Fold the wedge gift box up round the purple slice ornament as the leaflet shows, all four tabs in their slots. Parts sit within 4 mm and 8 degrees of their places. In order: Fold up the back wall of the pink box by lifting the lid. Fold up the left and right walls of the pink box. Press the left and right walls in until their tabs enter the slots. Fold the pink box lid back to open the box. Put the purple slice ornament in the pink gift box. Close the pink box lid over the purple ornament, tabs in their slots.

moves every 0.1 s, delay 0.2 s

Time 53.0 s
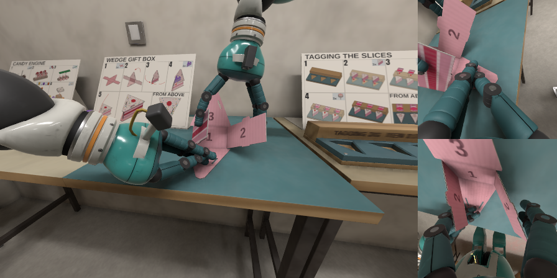C522 R515520319484598490598516507113t500436648i512566649m488565649e594445302 L501536301576553538508550414000t500475641i512474658m488476657e387501251 E488522

R496499499499504497500t500495497i500504498m500504498 Lm500512499
R496499499499503498500t500499497i500499498m500498498 Li500507498m500514499
R496499499500503498500t500501498i500494498m500495498 Li500508498m500515498
R496499499500503497500t500504499i500491499m500496499 Li500508497m500520497
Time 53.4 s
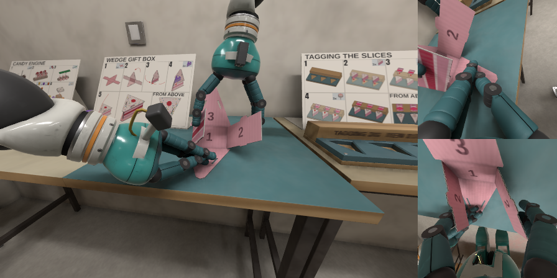C522 R513519318488599490599512501112t500436647i512565648m488564648e591444303 L501536301576553538508550414000t500476642i512474658m488475658e387501251 E488522

R496499499499503497500t500504500i500496500m500496500 Lm500523496
R496499500499503498500t500503500i500495500m500495500 Li500505498m500525494
R496499500500503498500 Lt500491494i500510497m500526493
R496499500500503498500t500505500i500496500m500495500 Li500508499m500527492
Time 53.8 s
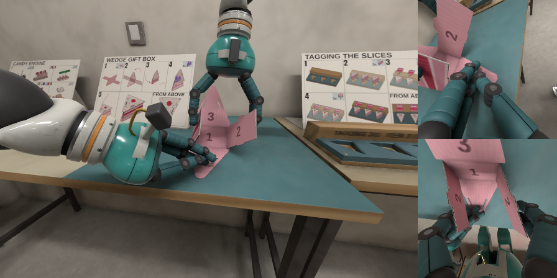C522 R512518318491599490600508496101t500440646i512557647m488559647e587443304 L501536301576553538508550414000t500476642i512479656m488476658e387501251 E488522

R496499500500503498500t500506500i500495500m500495500 Li500508499m500524492
R496500500500503498500i500495500m500495500 Lt500494495i500507500m500526492
R496500499499502498500t500508500i500495500m500495500 Lt500494496m500519495
R496500500499502498500t500505500i500495500m500495500 Lt500494495m500513498
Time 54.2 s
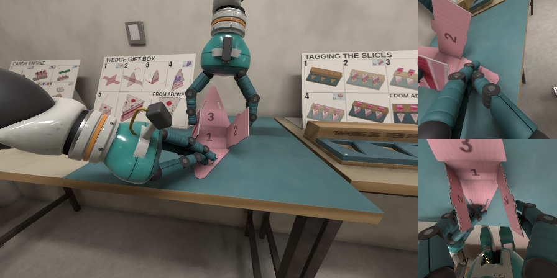C522 R510518317494599491600505492090t500445646i512552647m488552647e584443305 L501536301576553538508551414000t500474641i512478656m488478656e387501251 E488522

R497499500500502498500t500507500i500495500m500495500 Lt500492494i500510499m500507500
R497499500500502499500t500503500i500495500m500495500 Lt500493495i500509500
R497500500500502499500i500495500m500495500 Lt500492494m500506500
R497501501500502498500t500504500i500495500m500495500 Lm500508500
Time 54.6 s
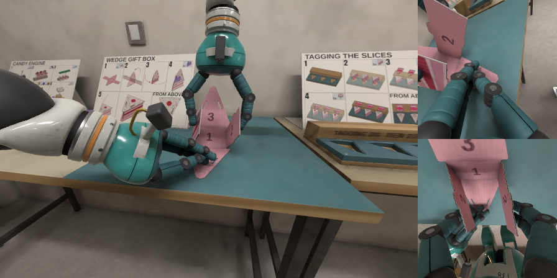C522 R508518317496599490599502489078t500452646i512546647m488547647e581442305 L501536301576553538508550414000t500475641i512477657m488476657e387501251 E488522

R497500501500502498500t500503500i500495500m500495500 Lm500510499
R496500501499502499500t500505500i500495500m500495500 Li500511498m500512499
R497500501499502499500i500495500m500495500 Lt500492494i500508498m500514498
R497501501t500507500i500495500m500495500 Lt500491494i500506498m500516498
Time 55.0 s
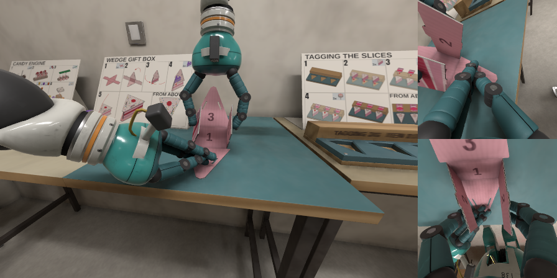C522 R507518317498599490599500485069t500455646i512540647m488542647e579442306 L501536301576553538508550414000t500475641i512475658m488475658e387501251 E488522

R497501501500501499500t500505500i500495500m500495500 Lt500492495m500519496
R497500501500502499500t500505500i500495500m500495500 Lt500491494i500506499m500520495
R497500501t500505500i500495500m500495500 Lt500494496m500522494
R497501501500501499500t500505500i500495500m500495500 Li500506500m500523493
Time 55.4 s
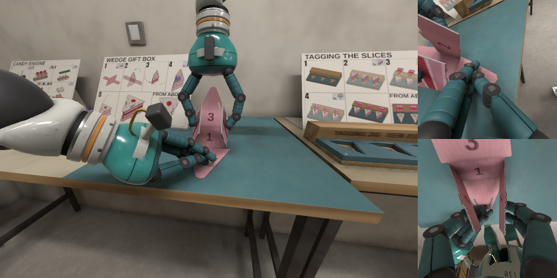C522 R506518318500599489599499483058t500461646i512535647m488536647e577442306 L501536301576553538508550414000t500475641i512478657m488476658e387501251 E488522

R497501502t500505500i500495500m500495500e493496500 Lt500495496i500507500m500524493
R496500502t500505500e496498500 Li500506500m500516496
Rt500502500i500498500m500499500e498499500 Lt500494496i500506500m500510498
Rt500505499i500496499m500496499 Lt500492494m500506500
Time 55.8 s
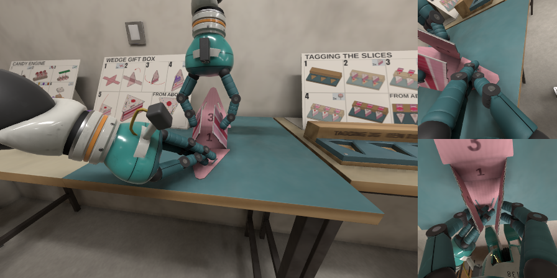C522 R504518318500599489598498482047t500466646i512530647m488530647e575442306 L501536301576553538508551414000t500475641i512476657m488478656e387501251 E488522

Rt500508498i500493499m500493499 Li500505500m500506500
Rt500509498m500493499 Lt500494496m500506500
Rt500506499i500496499m500496499 Lt500493495i500507499m500508500
Rt500501500i500501500m500501500 Li500508499m500509500
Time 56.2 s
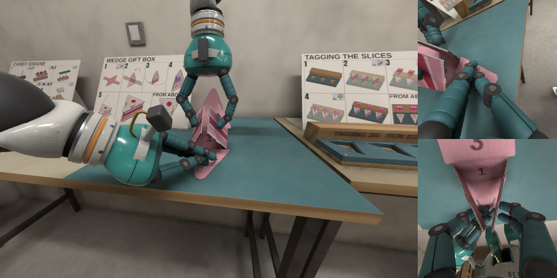C522 R504518318500599489598498482036t500473645i512526646m488525646e574441307 L501537301576553538508550414000t500474641i512473658m488476657e387501251 E488522

Rt500498501 Lt500494496m500511499
R500501500m500503501 Li500506499m500513499
R499501499502500500500t500497501i500502500 Lm500516498
R498502498503500500500t500501500i500497500m500498500 Lt500494496i500506499m500518497
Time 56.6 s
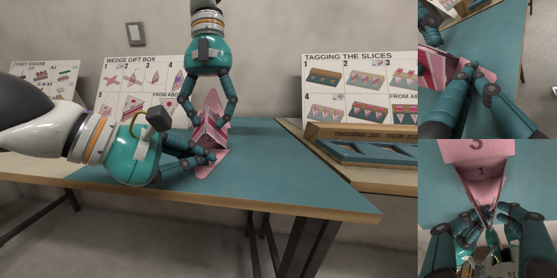C522 R504518318500599489598498482033t500475645i512525646m488525646e574441307 L501537301576553538508550414000t500475641i512476658m488475658e387501251 E488522

Ri500496500m500497500 Li500506500m500520495
Lm500522494
Rm500498500
Rt500502500i500498500m500498500 Li500507500m500524494
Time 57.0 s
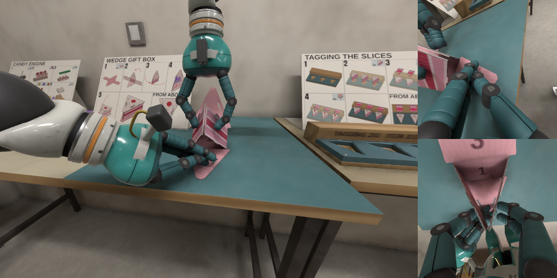C522 R503519317501600492598498482032t500475645i512523646m488524646e574441306 L501537301576553538508550414000t500475641i512475658m488476657e387501251 E488522

Ri500498500 Li500508499m500513498
R500500500501500500500i500498500 L499504498m500508499
R500501498503500499500t500502500i500497500m500498500 L499500498i500509498m500506500
R499501497503500499500 L499495499i500511497
R499501498502500500500 L495493500498500500500m500506500
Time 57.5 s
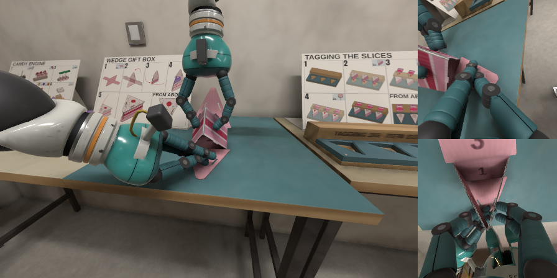C522 R503519317500600493598498482029t500476645i512522646m488522646e574441306 L501537301576553538508550414000t500475641i512474658m488477657e387501251 E488522

R500501499502500500500t500502499i500497499m500499500 L490493501497499499500i500508497m500504500
R500503495507500499500t500503499m500499500 L482495501494499497500i500509497m500505500
R499506491512500498500 L475495500491498495500i500508499m500505500
R498508489514500498500 L471494500488497493500m500506499
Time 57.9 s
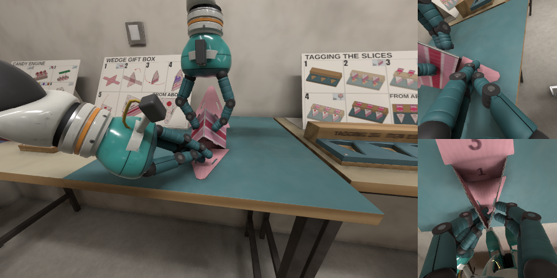C522 R503519317501600496598498481027t500476645i512521647m488520646e573440306 L499534301576554537509547412000t500475641i512478656m488476658e386497251 E488522

R498509488515500498500t500502500 L470493501487497493500i500507500m500508498
R499511488516500498500 L473491505486496492500m500509498
R498512488517500497500 L478489507485495492500i500507500m500511497e491492487
R498512489518500497500 L485486509485496492500t500493495i500509499
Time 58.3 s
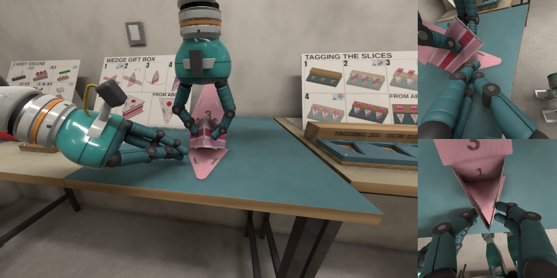C522 R503522313504598517598499481026t500477645i512521646m488519646e570436305 L487532301579553531516531406000t500475642i512479656m488474658e378484246 E488522

R499512490517500498500i500496500m500499500e470498499 L490483510485496491500i500508500m500508497
R499509493513500499500 L496480513485496491500m500504498
R499506496508500499500i500496499 L501480515485496491500t500493495i500508499m500506498
Rt500503500 L503479515485496491500t500492494i500510499m500505500
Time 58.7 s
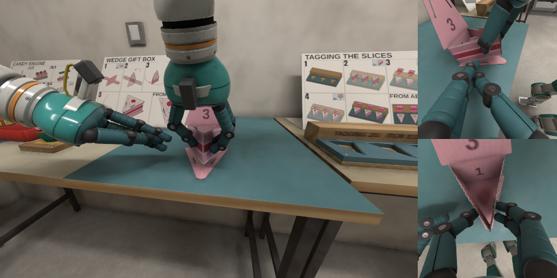C522 R502527308508591542598500481026t500477645i512521647m488519646e558435305 L480525305583549526525508404000t500475641i512477657m488479656e375482242 E488522

L503480514486496492500i500510498
Rt500503499 L507484513488497493500i500506499
Ri500496499m500499500 L512489511490497494500i500506498m500505500
L516494508494498497500i500505498
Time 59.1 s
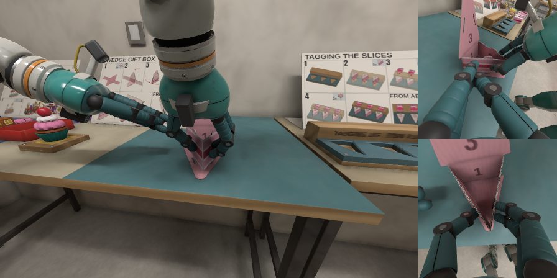C522 R502528308509587548598500482025t500477646i512521647m488518646e553435305 L480516311588543520530483406000t500475641i512476658m488479656e377483246 E488522

L519499505498499499500i500505499m500505500
L521502503t500491494i500506499m500505500e510498515
L521503502t500492494i500506500m500505500e510497514
L518502502500500500500t500492495i500507500e509499512
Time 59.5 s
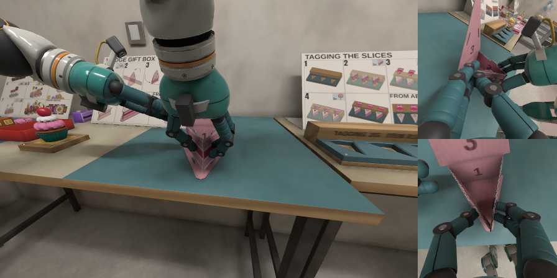C522 R502528308509587548598500481025t500478645i512521647m488518646e554435305 L487513315589541519532472409000t500475641i512478656m488477657e381483252 E488522

L513502502t500494496i500505500m500505500e507500509
L507502501t500494495i500505500m500506499
R500500500 Lt500494496m500507499
Lt500493495m500510498
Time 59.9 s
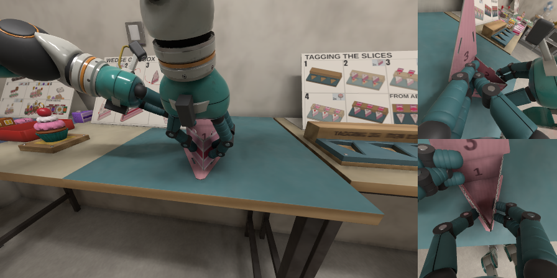C522 R502528308509587548598500481024t500478645i512521647m488518646e553436305 L495514316590541518531471409000t500475641i512477657m488475658e385483257 E488522

L500500500t500491494m500511497
Lt500492494m500510497
L500501499500499500500t500491494m500508497
L499502499500498500500t500492494m500507498
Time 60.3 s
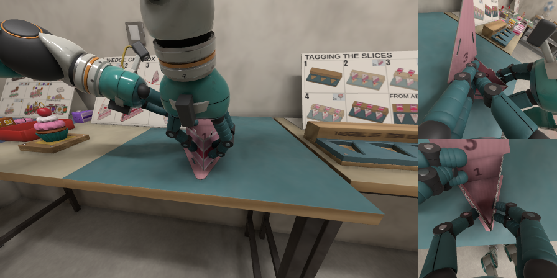C522 R502528308509587548598500481024t500478645i512521647m488518646e554436305 L495514316589541519532472409000t500476642i512477658m488477658e386483257 E488522

L498504498500496500500t500492494
L497506497500495500500t500493495i500506499m500507499
L497506497500495500500t500492494m500507500
L498503498500496500500i500505499
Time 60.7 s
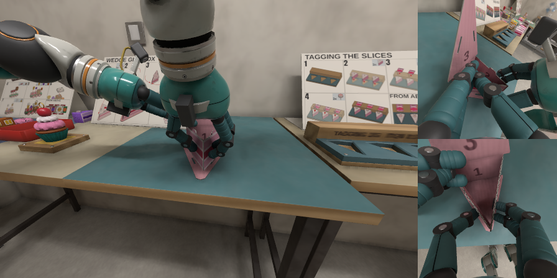C522 R502528308509587548598500481024t500478645i512521647m488518646e554436305 L495515315589541522535472411000t500475641i512476658m488480656e385482257 E488522

L498502499m500510499
Lt500491494m500508500
L500501500i500504500
Lt500491494
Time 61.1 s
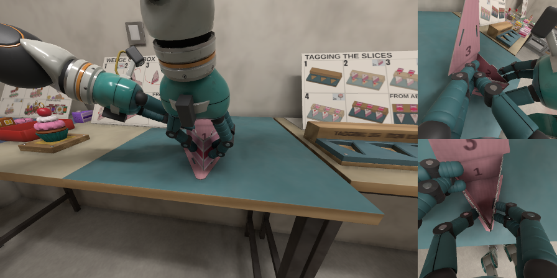C522 R502528308509587548598500481025t500478645i512521647m488518646e554436305 L494517315587541527540472413000t500475641i512477657m488479657e383480255 E488522

Lt500494495m500505499
L500502500i500504500m500504499
L500503500t500493495m500503499
L500503500t500491494i500505500m500504499
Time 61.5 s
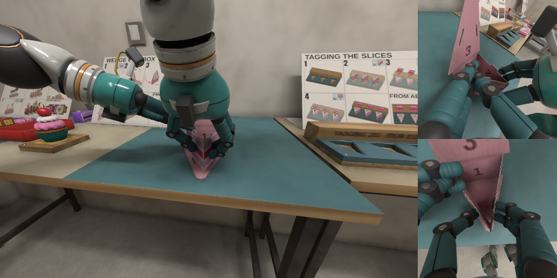C522 R502528308509587548598500481025t500478645i512521647m488518646e553436305 L494517314587541526540472413000t500476642i512477658m488478658e383480255 E488522

Li500509499
Lm500503500
Lt500492494i500508499m500504500
Lt500493494i500506499
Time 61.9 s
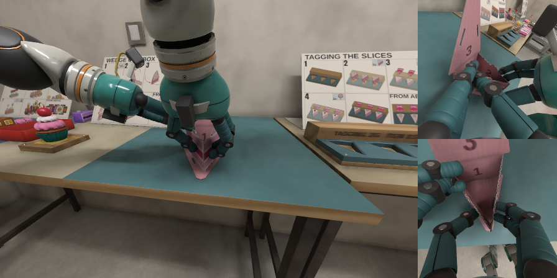C522 R502528308509587548598500481025t500478645i512521647m488518646e554436305 L494517315587541527540472413000t500476642i512477658m488479657e383480255 E488522

Rt500501500i500498500 L500502500t500492494m500503500
Rt500499500i500501500m500501500 L500501500t500491494i500504499
Rt500498500i500502500m500502500 Li500504500
Rt500497500i500503500m500504500 Lt500490494m500502500
Rt500496500i500504500m500504500 Lt500492494m500504500
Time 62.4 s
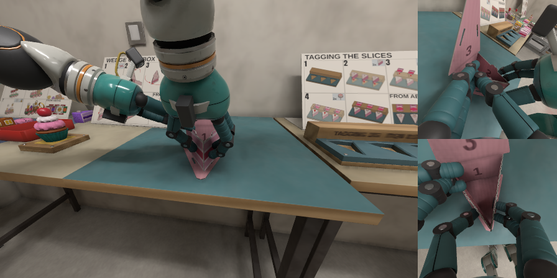C522 R502528308509587548598500481025t500477645i512521647m488518646e554436305 L494517315587541527540472413000t500476642i512478657m488478657e383480256 E488522

Rt500498500 Lt500493495i500507499
Rm500502500 Li500509499m500507499
Lt500491494i500507498m500509498
Lt500491493i500504499m500509497
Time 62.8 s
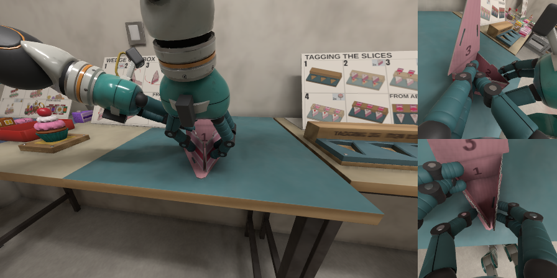C522 R502528308509587548598500481033t500474645i512525647m488522646e554436305 L494517315587541526540472413000t500476642i512476658m488477658e383480256 E488522

R500499501498500500500 L500500502t500490493i500503500m500509497
R500497502496500500500t500501500i500499499m500502500 L500498503t500491494i500504500
R498497502 L500498502t500491493i500505500m500503499
R496499501i500499500 L498499501t500491494i500503500m500505499
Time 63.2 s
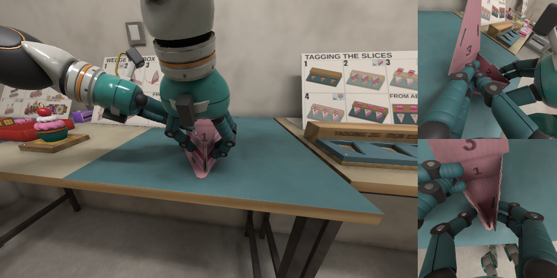C522 R502528308509588547598500482034t500474645i512526647m488523646e554436305 L494517315587541526540472413000t500475641i512477657m488480657e383480256 E488522

R496500500499500500500 Lt500492495i500504500m500504500
L499500500t500492494i500507499
Lt500493495m500506500
Li500507498m500504500
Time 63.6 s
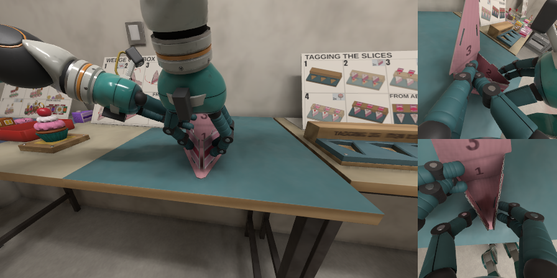C522 R501527308509589544598499481034t500474645i512525647m488525646e555435305 L493517315587541526540472413000t500475641i512474658m488480656e383480255 E488522

Li500508498m500504499
Li500508498m500504499
Rt500501501i500498500m500499501 L500500500i500509498
Rt500502499i500497499m500499500 Li500510499m500505499
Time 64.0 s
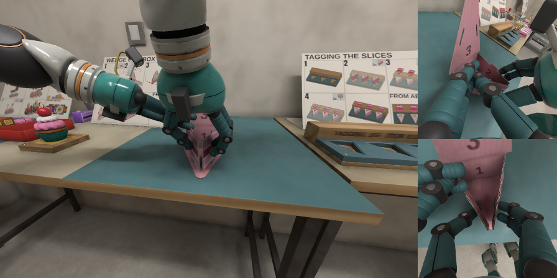C522 R501527308509589544598499481033t500474645i512525647m488525646e555435305 L493517315587541526540472413000t500475641i512478657m488479657e383480255 E488522

Rt500503499i500496499m500498500 Li500507500
Rt500504499m500497499 Lm500504500
Lm500505500
Rt500502500 Lt500493494m500504501
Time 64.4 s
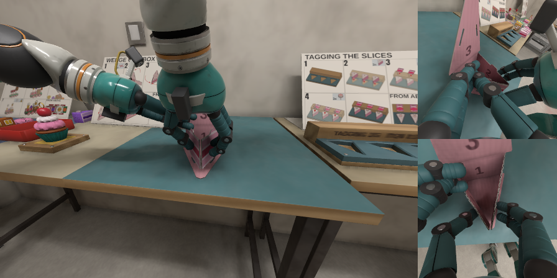C522 R501527308509589544598499481030t500476645i512522646m488524646e555435305 L493516315587541526540472413000t500475641i512478657m488479656e383480255 E488522

Rt500501500 Lm500504500
Rt500500501i500499500m500500501 Lt500491493m500504500
R500501500501500500500
R500501499502500500500 L500501499m500504499
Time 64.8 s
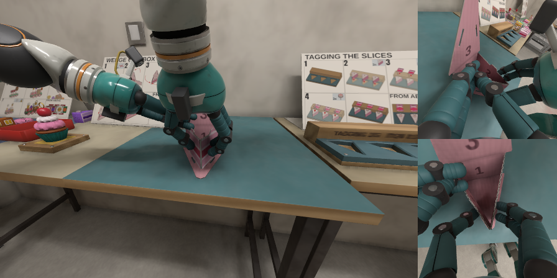C522 R501527308509589544598499481027t500478645i512522646m488522646e555435305 L493516315587541526540472413000t500476641i512478657m488478658e383480255 E488522

R500502498503500500500t500501500 L500502497m500507498
R500503498504500500500t500499500i500501501m500501500 L499502496m500506498
R500504498505500500500t500501499i500498500m500500499 L500503496t500490492m500508498
R500504498505500500500t500499500i500501500m500501500 L500504496t500491493m500509498
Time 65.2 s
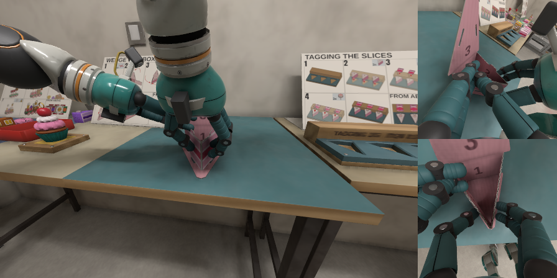C522 R501528308509588547598500482028t500477646i512522646m488522647e553436305 L493517315587541526540472413000t500476641i512478657m488479657e383480255 E488522

R499503498504500500500 L500504497t500491492m500510499
Rt500501500i500498500m500499500 L500505498m500507500
R500501500t500499500i500501500m500501500 L500505499t500490491m500509499
L500505499499500500500t500489490m500506500
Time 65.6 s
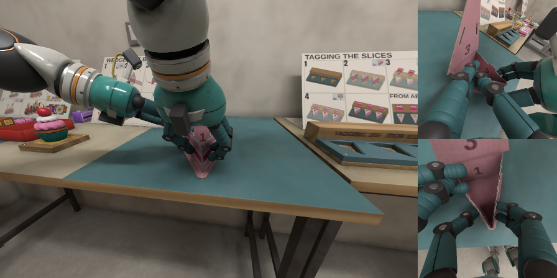C522 R500529307509585553598501482029t500477646i512523647m488523647e550437305 L493518313587540527540472413000t500476641i512478657m488481657e383480254 E488522

Lt500489491
Rt500499500 Lt500487490m500505499
Lt500488491m500507498
L499503500t500486490m500508497
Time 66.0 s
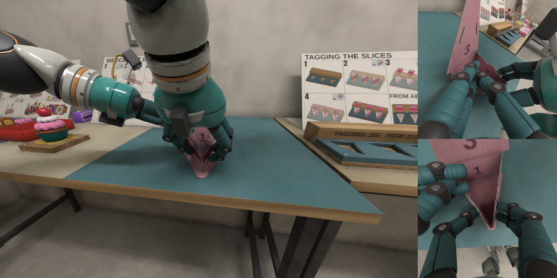C522 R501530307509585553598501482030t500476646i512524647m488523647e549437305 L493518313588540527540472412000t500478642i512479657m488480658e382481254 E488522

L499500500t500487491m500509496
L499498500m500510496
L497497499m500508497
R500498500 L494497499t500490492m500505499
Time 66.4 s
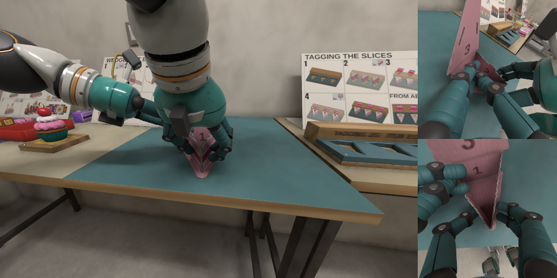C522 R501529307509585553598501482031t500476646i512524647m488523647e549437305 L493518313588540527540472413000t500476641i512478657m488482656e382481254 E488522

R500494499 L490496499t500490491m500504500
R500487498t500505500i500495500m500495500 L488492501
R501477497501501500500e506480494 L489487504t500490490m500505501
R504472499503502502500t500502500i500498500m500499500 L491483508
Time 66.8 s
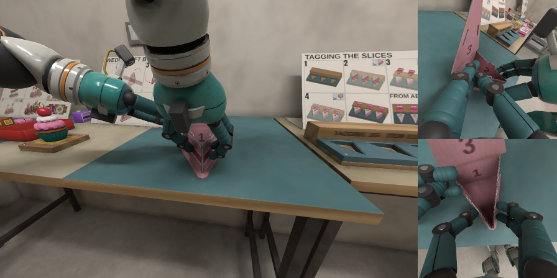C522 R501528307509585553598501481031t500476646i512524647m488523647e550436305 L490516313587541527540472413000t500476641i512478657m488481656e381480252 E488522

R510481508507503504500t500504499i500496499m500497499 L494483508t500488488m500507500
R514493517510505506500t500501500i500499500m500499500 L496487508t500486488m500507499
R513503518510505506500t500505498i500496499m500496499 L498492506t500489491e501493502
R509508514508504505500t500508497i500494498m500494498 L499495503t500488491m500508498
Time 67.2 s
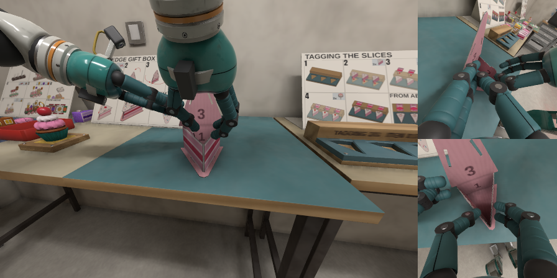C522 R503518309507581559597507478021t500481645i512519646m488519646e554429303 L486509316588540527540472413000t500477641i512479657m488479658e379478251 E488522

R505514509t500499500i500500501m500500501 L499497501t500486489m500508497
R502519505t500501502i500497501m500498501 Lt500485489m500507497
R500516504t500500502m500498501 Lt500488491
R500512503t500503501i500495500m500496500 Lt500490493m500506497
